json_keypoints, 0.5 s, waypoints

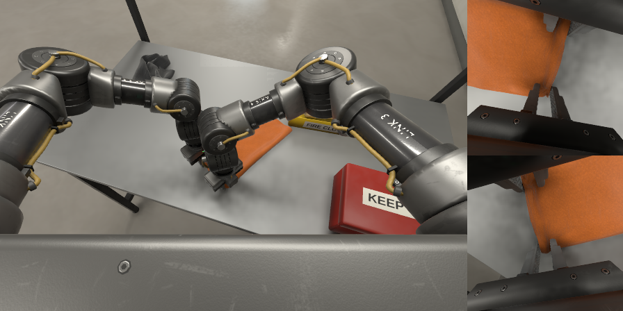R 377 27 14, 5 -1 -100, 67 -74 5, 21. L 458 98 14, 1 -5 -100, -66 75 -5, 22. Base. Head 0 61. Camera 115 0 672, 48 0 -87, 0 -100 0
{"right": {"points": [370.7, 28.9, 133.6, 363.3, 42.5, 12.8, 390.7, 11.8, 14.7]}, "left": {"points": [456.5, 104.6, 134.0, 444.2, 114.2, 13.1, 472.0, 82.7, 15.1]}, "base": [0.0, 0.0, 0.000], "head": [0.001, 1.065]}

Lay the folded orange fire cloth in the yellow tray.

{"right": {"points": [374.1, 24.8, 133.0, 369.1, 36.2, 12.5, 391.7, 11.2, 13.9]}, "left": {"points": [460.8, 101.3, 133.0, 450.7, 107.7, 12.5, 472.4, 82.6, 13.9]}, "base": [0.4, 0.0, 0.001]}
